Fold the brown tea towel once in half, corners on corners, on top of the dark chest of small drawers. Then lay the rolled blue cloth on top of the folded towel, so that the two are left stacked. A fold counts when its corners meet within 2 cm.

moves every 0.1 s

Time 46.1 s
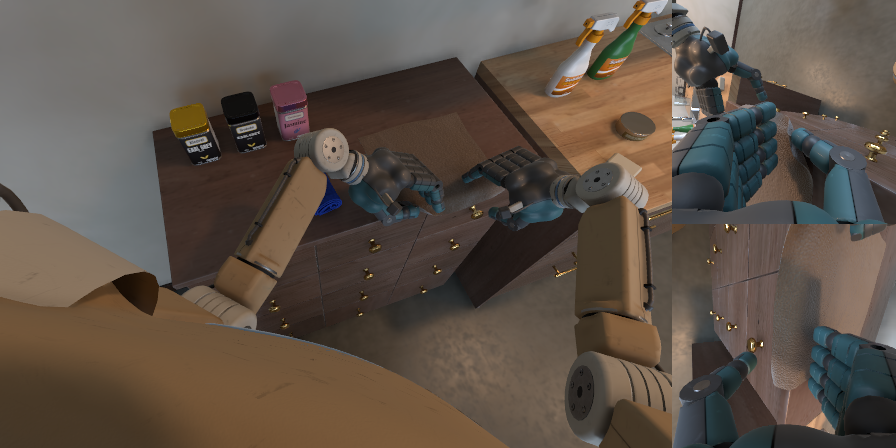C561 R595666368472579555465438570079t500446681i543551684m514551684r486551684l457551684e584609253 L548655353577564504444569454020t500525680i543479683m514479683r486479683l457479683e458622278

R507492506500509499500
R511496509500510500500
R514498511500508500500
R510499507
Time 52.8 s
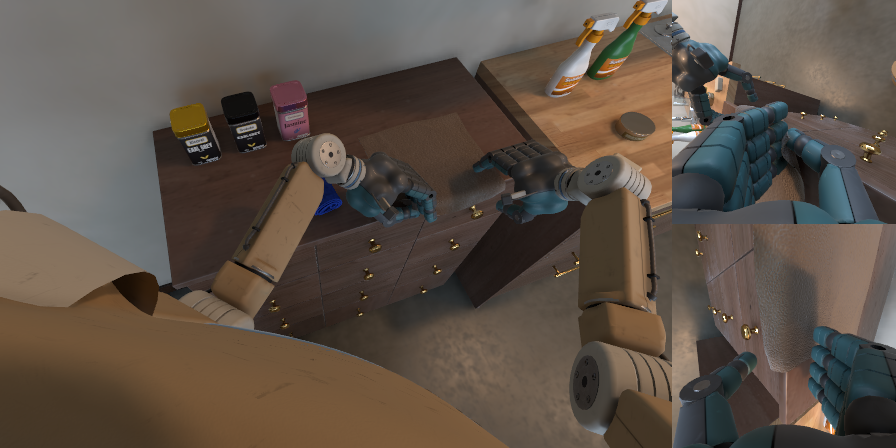C561 R601665373480579558474438574079t500446681i543551684m514551684r486551684l457551684e585607256 L547657352577564504444569454000t500513680i543495683m514495683r486495683l457495683e458622276

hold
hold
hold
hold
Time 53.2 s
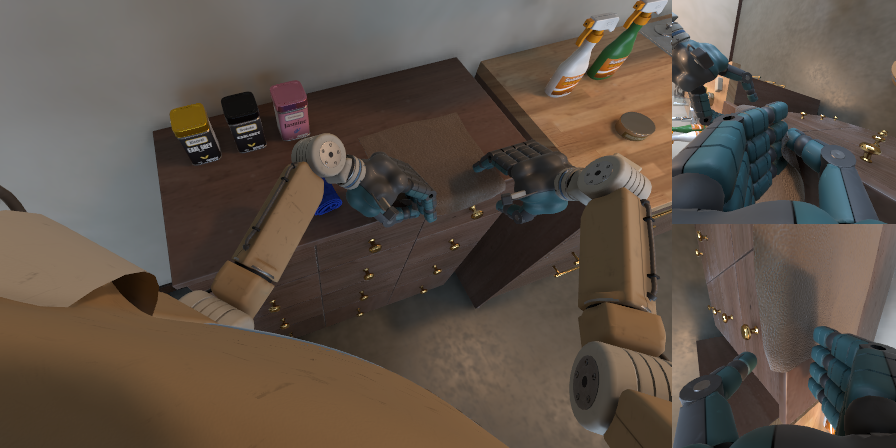C561 R601665373480579558474438574079t500446681i543551684m514551684r486551684l457551684e585607256 L547657352577564504444569454000t500513680i543495683m514495683r486495683l457495683e458622276

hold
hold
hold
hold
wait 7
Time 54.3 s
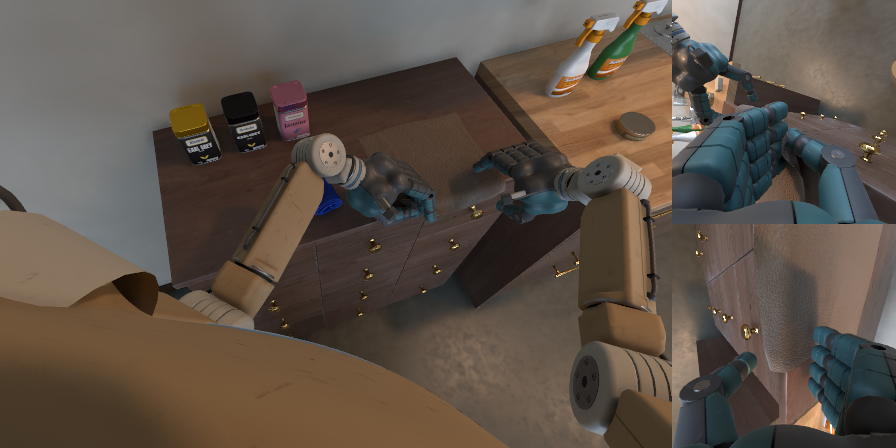C561 R601665373480579558474438574079t500446681i543551684m514551684r486551684l457551684e585607256 L547657352577564504444569454000t500513680i543495683m514495683r486495683l457495683e458622276

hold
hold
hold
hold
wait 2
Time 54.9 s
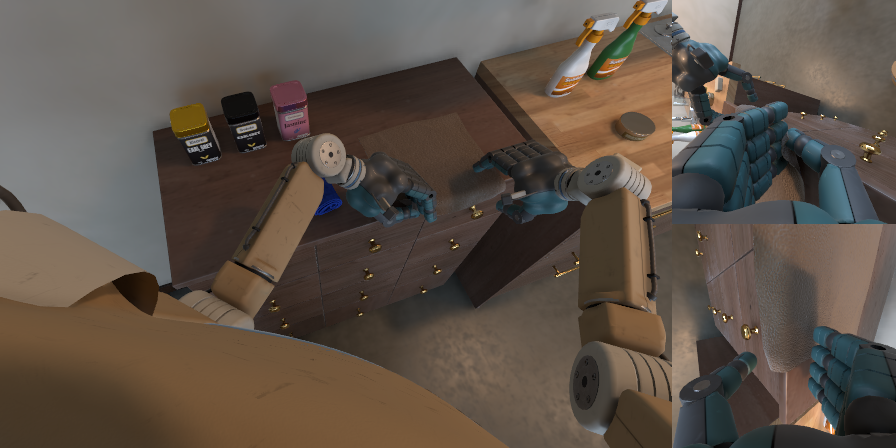C561 R601665373480579558474438574079t500446681i543551684m514551684r486551684l457551684e585607256 L547657352577564504444569454000t500513680i543495683m514495683r486495683l457495683e458622276

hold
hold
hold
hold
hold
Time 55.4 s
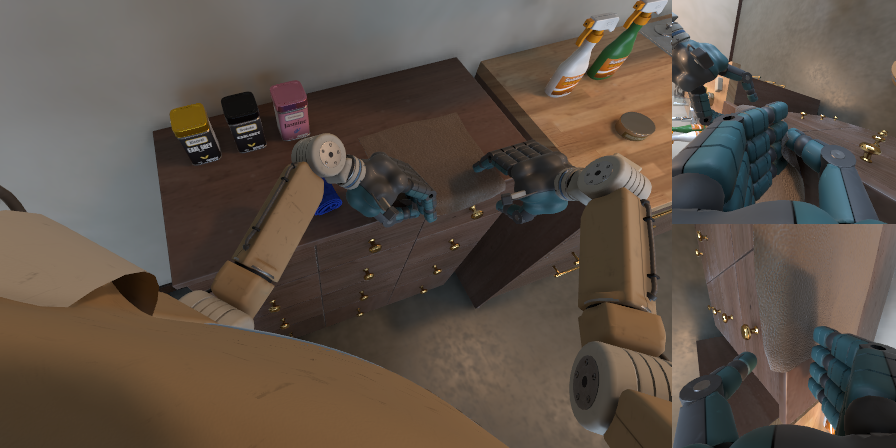C561 R601665373480579558474438574079t500446681i543551684m514551684r486551684l457551684e585607256 L547657352577564504444569454000t500513680i543495683m514495683r486495683l457495683e458622276

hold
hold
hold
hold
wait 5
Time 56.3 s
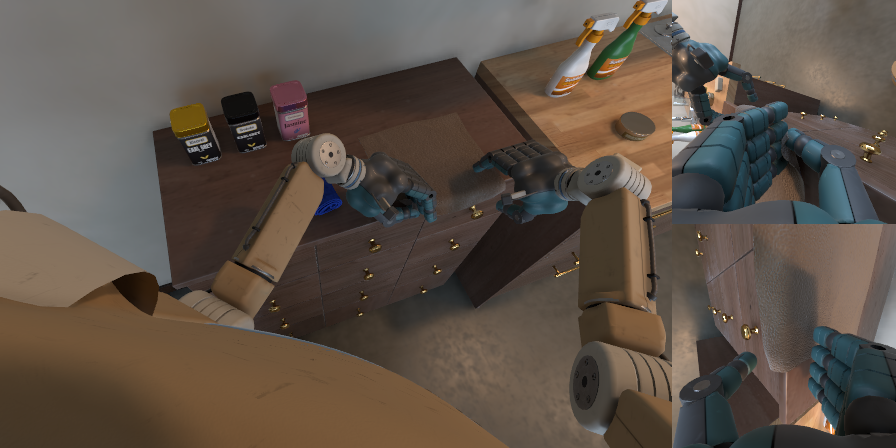C561 R601665373480579558474438574079t500446681i543551684m514551684r486551684l457551684e585607256 L547657352577564504444569454000t500513680i543495683m514495683r486495683l457495683e458622276

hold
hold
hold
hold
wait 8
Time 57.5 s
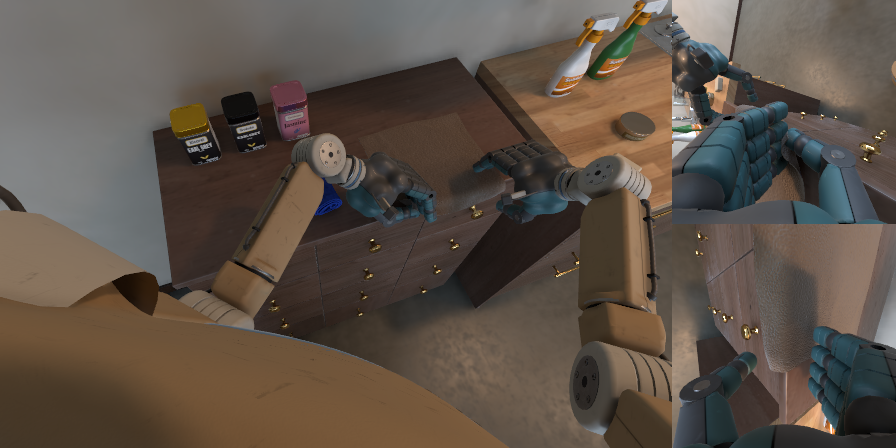C561 R601665373480579558474438574079t500446681i543551684m514551684r486551684l457551684e585607256 L547657352577564504444569454000t500513680i543495683m514495683r486495683l457495683e458622276

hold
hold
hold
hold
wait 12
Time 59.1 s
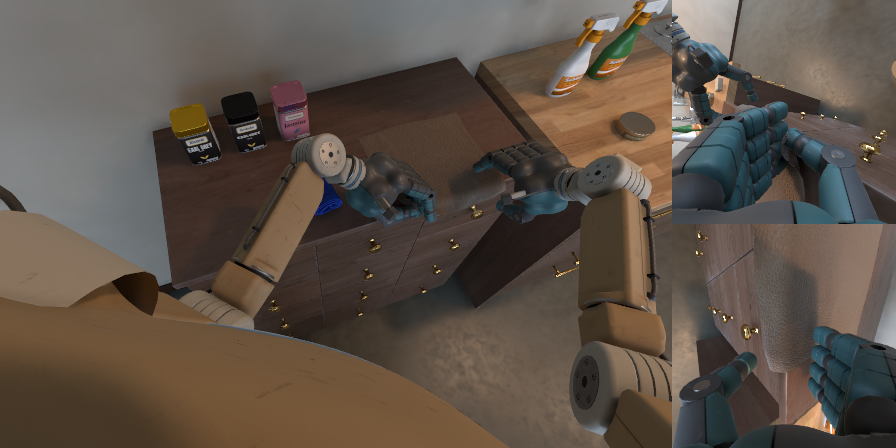C561 R601665373480579558474438574079t500446681i543551684m514551684r486551684l457551684e585607256 L547657352577564504444569454000t500513680i543495683m514495683r486495683l457495683e458622276

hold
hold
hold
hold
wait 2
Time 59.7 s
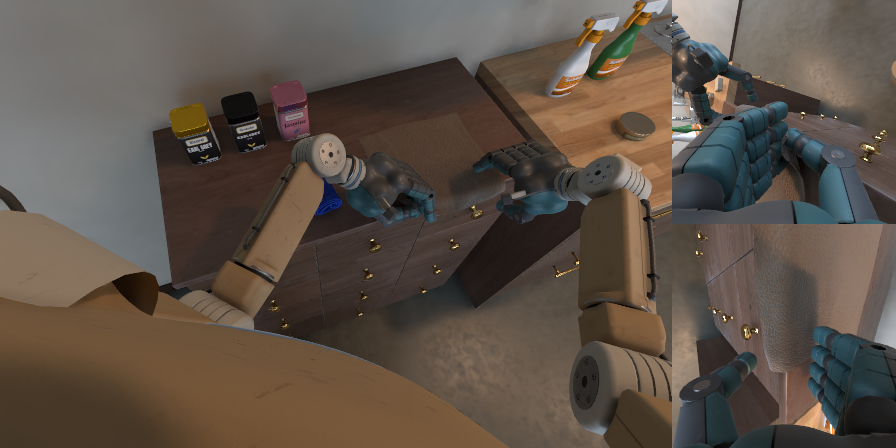C561 R601665373480579558474438574079t500446681i543551684m514551684r486551684l457551684e585607256 L547657352577564504444569454000t500513680i543495683m514495683r486495683l457495683e458622276

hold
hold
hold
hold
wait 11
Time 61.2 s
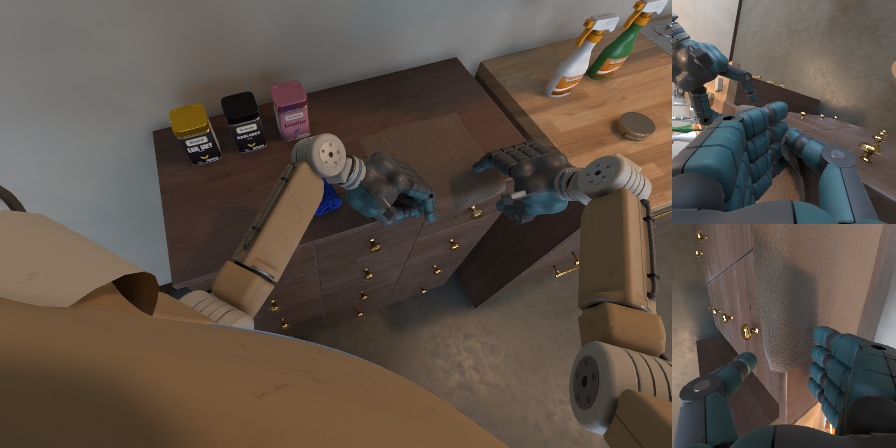C561 R601665373480579558474438574079t500446681i543551684m514551684r486551684l457551684e585607256 L547657352577564504444569454000t500513680i543495683m514495683r486495683l457495683e458622276

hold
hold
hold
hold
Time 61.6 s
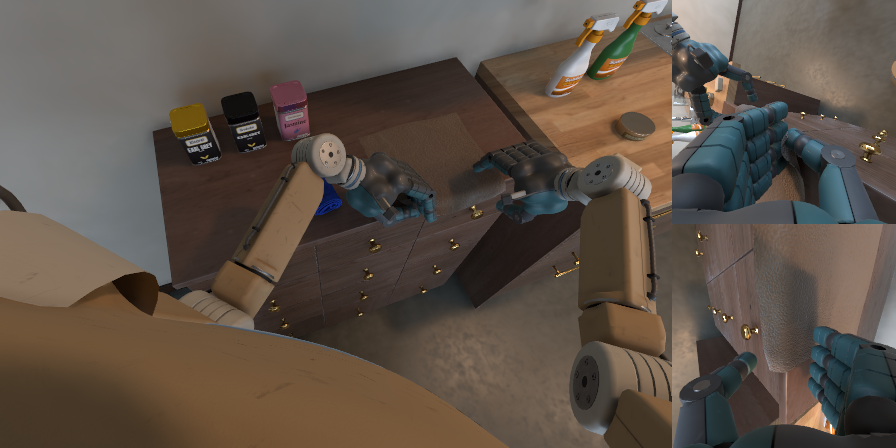C561 R601665373480579558474438574079t500446681i543551684m514551684r486551684l457551684e585607256 L547657352577564504444569454000t500513680i543495683m514495683r486495683l457495683e458622276

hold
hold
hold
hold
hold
